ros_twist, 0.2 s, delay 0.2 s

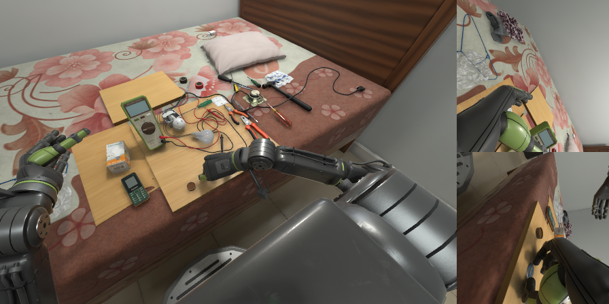R 396 -181 532, 57 -10 -82, 19 98 1, 13, tips 17 27 106, 17 66 108, 6 43 69, -10 40 61, -21 40 55. L 526 107 764, 67 -74 0, -70 -63 34, 96, tips 15 12 123, 21 -106 124, 4 -106 125, -13 -107 122, -28 -104 102. Camera 83 -41 1070, 52 -33 -78, -54 -84 0

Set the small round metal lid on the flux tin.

right_twist: {linear: {x: -0.003, y: 0.060, z: 0.076}, angular: {x: -0.01, y: -0.02, z: -0.02}}
right_gripper: {position: 0.000}
right_thumb: {thumb_x: 0.001, thumb_y: -0.026, thumb_z: 0.011}
right_index: {index_x: -0.005, index_y: 0.016, index_z: 0.008}
right_middle: {middle_x: 0.000, middle_y: 0.000, middle_z: -0.009}
right_ring: {ring_x: 0.000, ring_y: 0.005, ring_z: -0.007}
right_little: {little_x: -0.001, little_y: 0.003, little_z: -0.006}
left_twist: {linear: {x: 0.000, y: 0.000, z: 0.000}, angular: {x: 0.00, y: 0.00, z: 0.00}}
left_gripper: {position: 0.096}
left_thumb: {thumb_x: 0.000, thumb_y: 0.000, thumb_z: 0.000}
left_index: {index_x: 0.000, index_y: 0.000, index_z: 0.000}
left_middle: {middle_x: 0.000, middle_y: 0.000, middle_z: 0.000}
left_ring: {ring_x: 0.000, ring_y: 0.000, ring_z: 0.000}
left_little: {little_x: 0.000, little_y: 0.000, little_z: 0.000}
